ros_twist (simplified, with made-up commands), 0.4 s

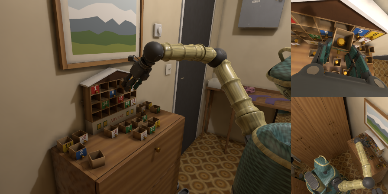R 724 -172 237, 58 -27 -77, -42 -91 0, 49. Camera 368 634 468, 30 -90 -32, -94 -33 3

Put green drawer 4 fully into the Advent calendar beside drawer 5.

twist: {linear: {x: 0.013, y: -0.006, z: -0.003}, angular: {x: 0.04, y: 0.06, z: 0.00}}
gripper: {position: 0.037}
